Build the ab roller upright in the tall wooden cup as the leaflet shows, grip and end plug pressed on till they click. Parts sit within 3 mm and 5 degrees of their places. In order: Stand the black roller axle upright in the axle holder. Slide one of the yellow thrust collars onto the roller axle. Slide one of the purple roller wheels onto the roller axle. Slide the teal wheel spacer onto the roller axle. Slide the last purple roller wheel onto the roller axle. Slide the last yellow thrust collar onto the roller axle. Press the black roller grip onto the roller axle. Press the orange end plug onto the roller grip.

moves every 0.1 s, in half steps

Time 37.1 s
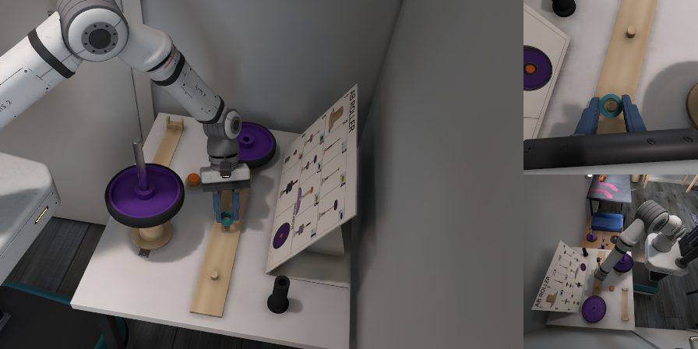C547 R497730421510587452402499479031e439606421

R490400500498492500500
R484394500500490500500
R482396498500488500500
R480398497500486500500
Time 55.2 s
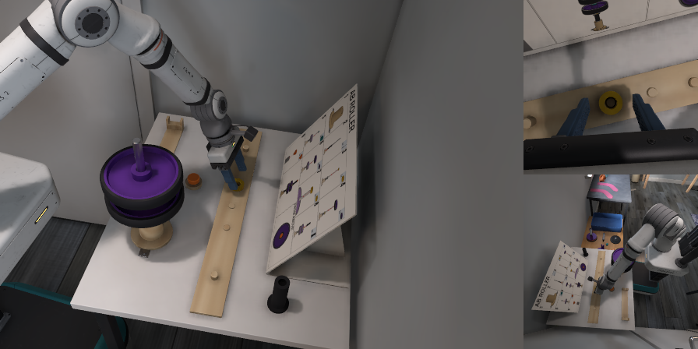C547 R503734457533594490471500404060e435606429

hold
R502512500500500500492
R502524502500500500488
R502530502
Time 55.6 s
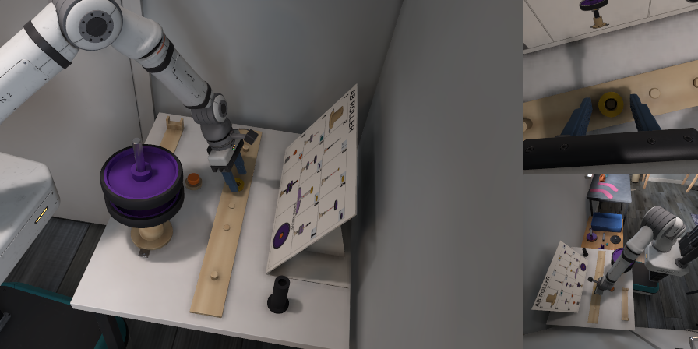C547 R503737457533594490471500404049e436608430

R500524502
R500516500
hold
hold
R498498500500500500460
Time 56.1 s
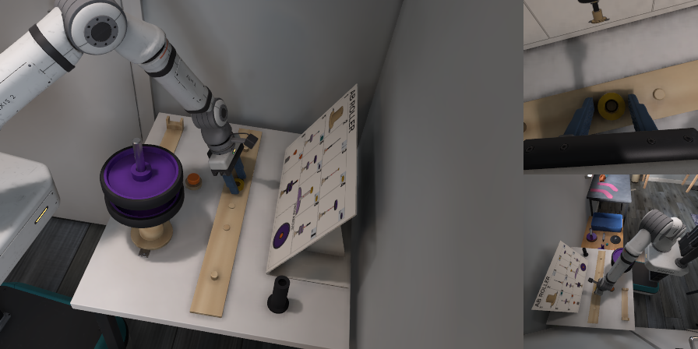C547 R503740457534594490471500404048e437611431

R498498500500500500460
R500500500500500500460
R500500500500500500461
hold
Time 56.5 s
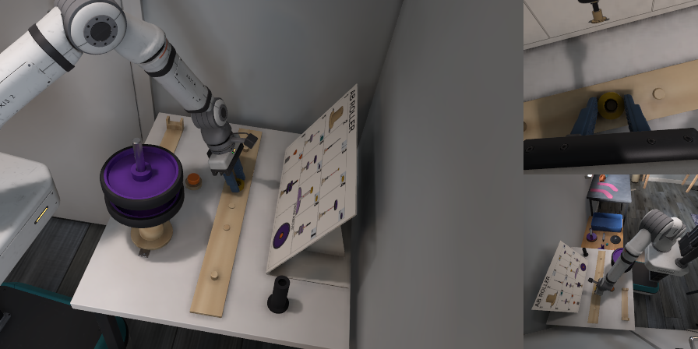C547 R503740457534594490471500404037e437610431

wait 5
R500502500
hold
hold
R500488500
R500470500
R498444498
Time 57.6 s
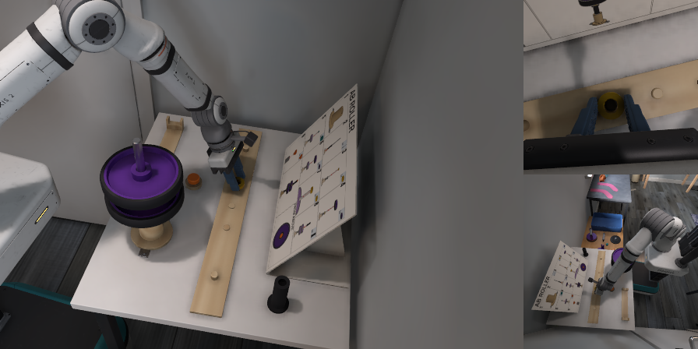C547 R503738457534594490471500404037e436609430

R494426494
R484410486
R473400479
R463398473
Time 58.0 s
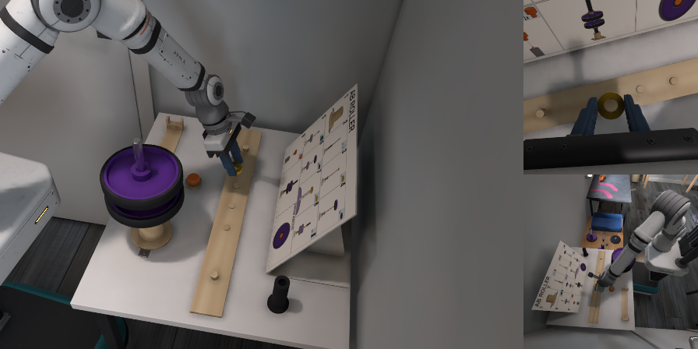C547 R500720454534594490471500404037e428595425

R459402469
R457404465500502500500
R457404465
R457404465
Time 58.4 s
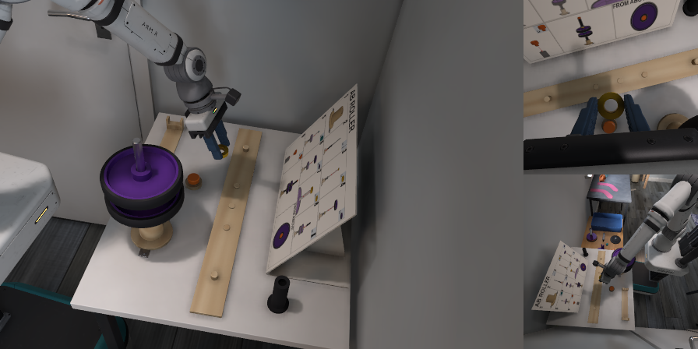C547 R493701448534593491471501404037e414580415

R457404465
R453406463
R449408461498502502500
R443416456
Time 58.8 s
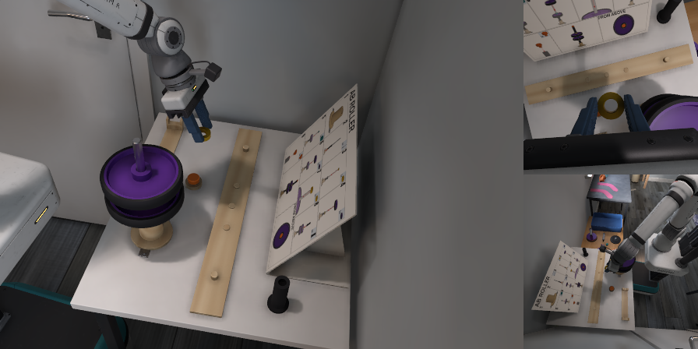C547 R482679440534594490470501404037e398569404

R437426450500502500500
R431438444500502500500
R424448440
R422458438
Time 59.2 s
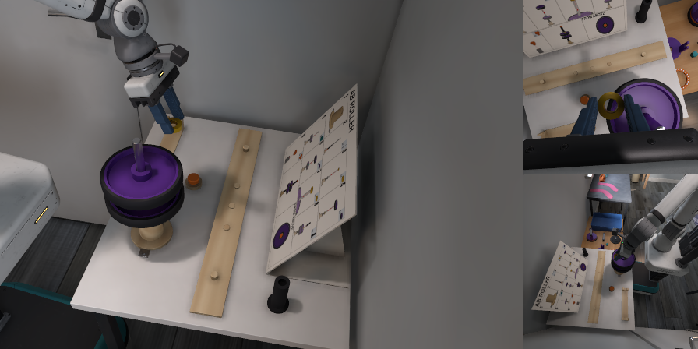C547 R467665428534594490469501405037e379562392

R424468440
R439488452
R459506469
R480510485
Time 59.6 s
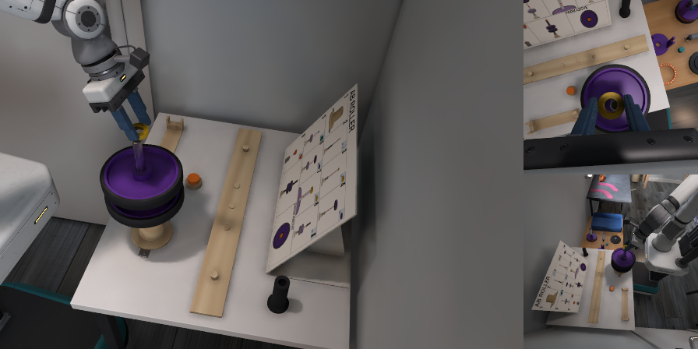C547 R454661418534594490469501405037e364560383

R494504494500502500500
hold
hold
R502506502
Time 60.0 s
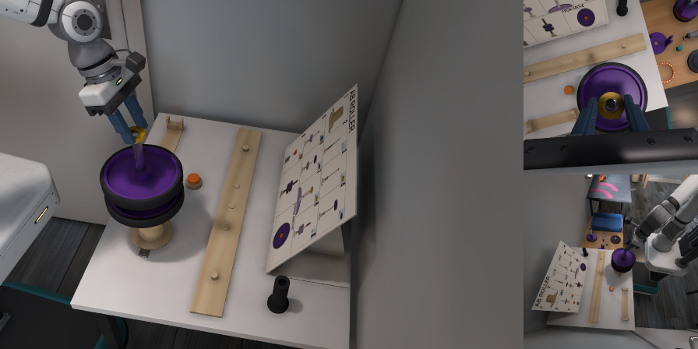C547 R454662417534594489469501405037e364560382

R502512502
R502516500
R500518500
R500522500
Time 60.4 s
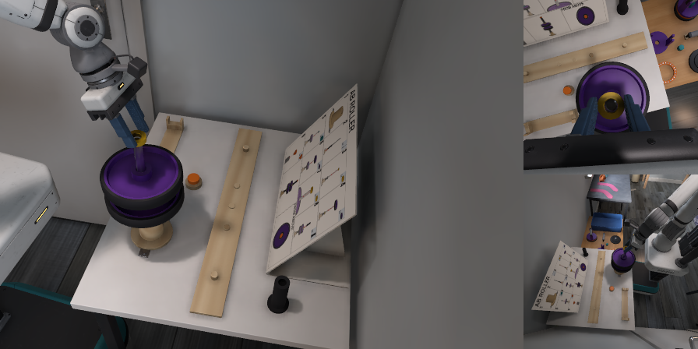C547 R454665417534594489469501405037e366560383

R500530500
R500550500
R498566500
R500570500
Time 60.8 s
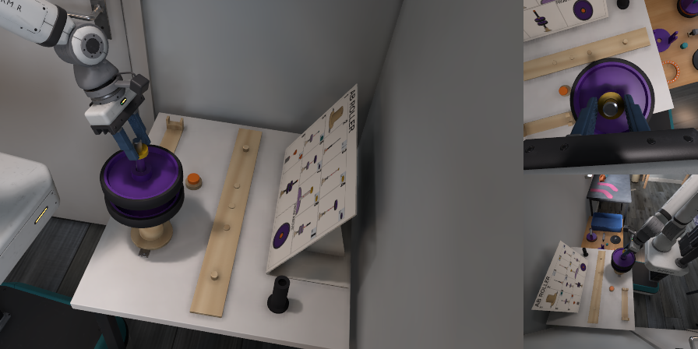C547 R454673417534594489468500405037e372561387

R500560500
R498542500
R498524500
R498512500
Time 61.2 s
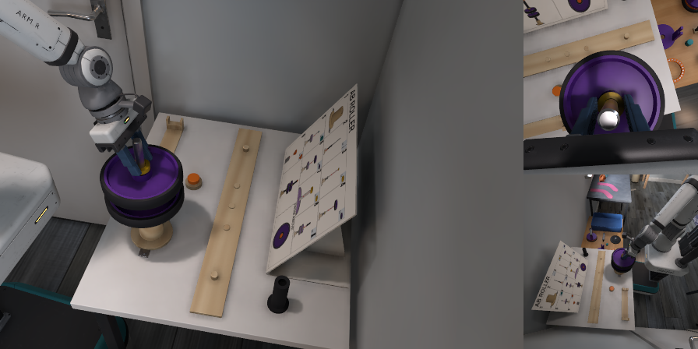C547 R454685417534594489468500405037e379562391

hold
hold
hold
R500504500500500500516
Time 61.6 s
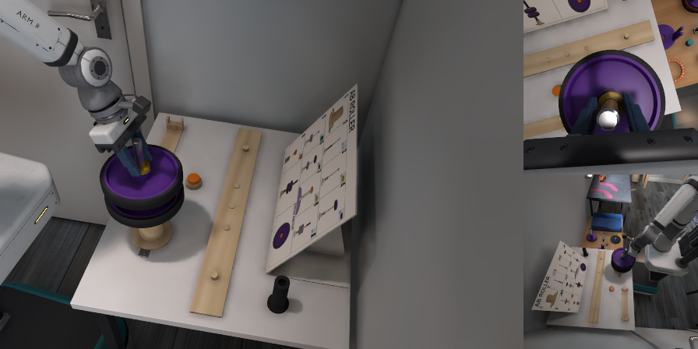C547 R454685417534593489468500405037e379562391

hold
hold
hold
hold
R500498500
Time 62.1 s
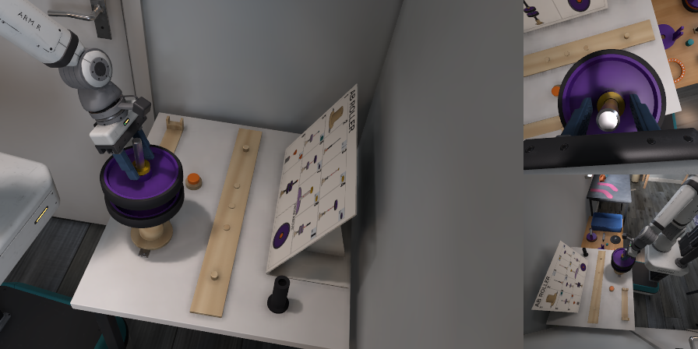C547 R454686417534593489469500405053e379562391

R492494502
R474488507
R460476511500500500515
R452460511
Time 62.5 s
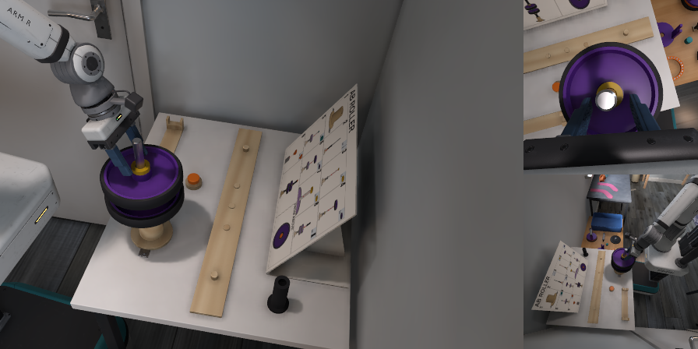C547 R450684418534593489468500405053e374561389

R482458496500500502531
R535466471
R581482456502500502525
R595496451502500502500
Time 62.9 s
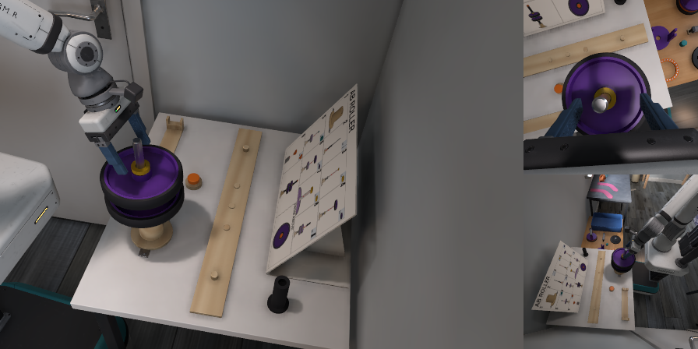C547 R454676414533594490469501405085e371561386

R593506448500500502511
R591518448
R591530450
R589540452500500502500
